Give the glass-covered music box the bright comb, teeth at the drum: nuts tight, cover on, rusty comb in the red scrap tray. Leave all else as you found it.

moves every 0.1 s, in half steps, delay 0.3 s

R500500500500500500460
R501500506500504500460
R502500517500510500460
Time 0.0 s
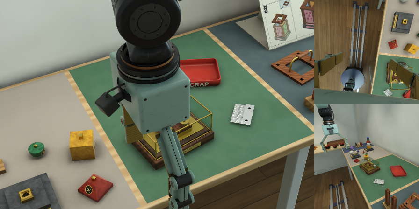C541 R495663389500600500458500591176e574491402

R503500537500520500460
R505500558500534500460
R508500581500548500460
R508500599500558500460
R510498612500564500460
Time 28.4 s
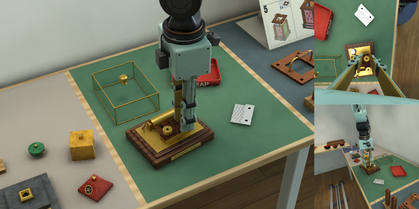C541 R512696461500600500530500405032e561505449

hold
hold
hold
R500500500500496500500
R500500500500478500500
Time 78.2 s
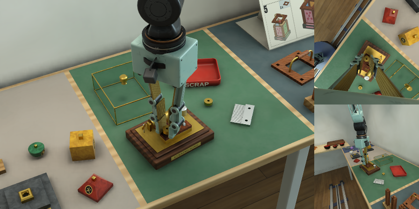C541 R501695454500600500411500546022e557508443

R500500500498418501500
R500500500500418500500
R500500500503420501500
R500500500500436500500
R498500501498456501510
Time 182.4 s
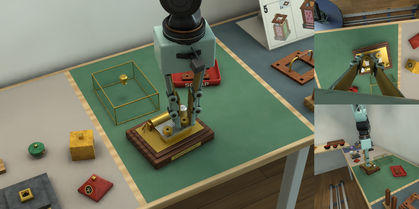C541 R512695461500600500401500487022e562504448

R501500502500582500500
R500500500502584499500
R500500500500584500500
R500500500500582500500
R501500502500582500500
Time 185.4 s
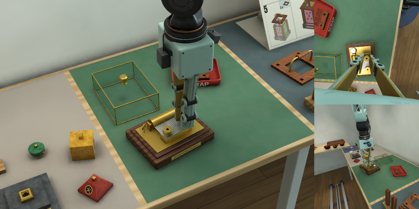C541 R512695462500600500533500406022e562504449

R502502499502494499500
R502500499500478500500
R500500500500458500500
R500500500500438500500
R499500498500426500500
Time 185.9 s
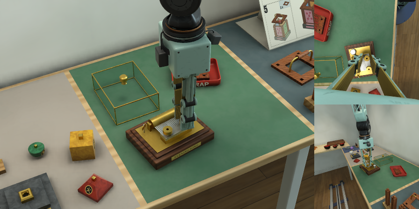C541 R512695462500600500529500404032e562504449

R500500500500420500500
R501500502500420500500
R500500500500420500500
R500500500500420500500
R500500500500420500500
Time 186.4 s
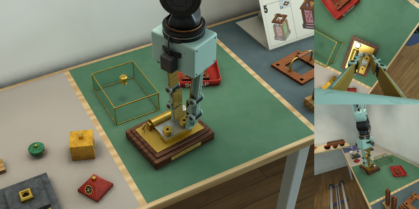C541 R512695462500600500580500439032e562504449

R500500500500422500500
R500500500500422500500
R500500500500420500500
R500500500500420500500
R500500500500420500500
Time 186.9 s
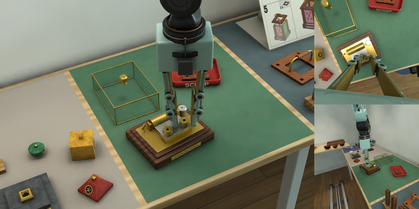C541 R512695462500600500600500508032e562504449

R500500500500420500500
R500500500500420500500
R500500500500420500500
R500500500500420500500
R500500500500420500500
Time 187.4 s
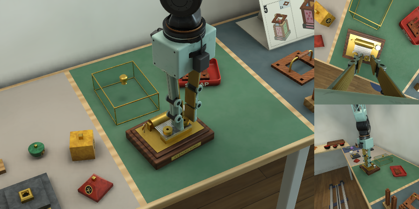C541 R512695462500600500568500573032e562504449

R500500500500422500500
R500500500500422500500
R500500500500420500500
R500500500500420500500
R500500500500420500500
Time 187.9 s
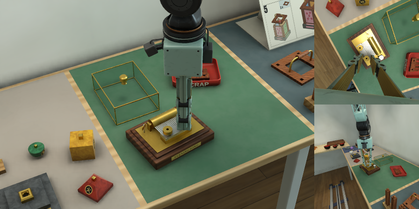C541 R512695462500600500502500600032e562504449

R500500500500420500500
R500500500500420500500
R500500500500420500500
R500500500500420500500
R500500500500420500500
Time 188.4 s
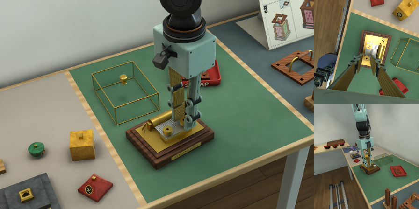C541 R512695462500600500434500575032e562504449

R500500500500422500500
R500500500500420500500
R500500500500420500500
R500500500500420500500
R500500500500422500500
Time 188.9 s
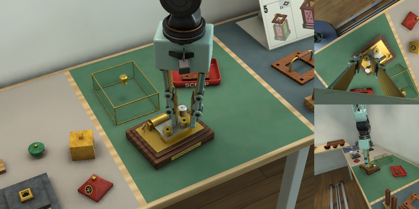C541 R512695462500600500401500511032e562504449

R500500500500422500500
R500500500500424500500
R500500500500438500500
R500500500500456500500
R500500500500478500500
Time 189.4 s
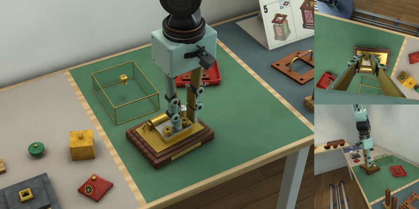C541 R512695462500600500419500442032e562504449

hold
hold
R500500500500500500468
hold
hold
hold
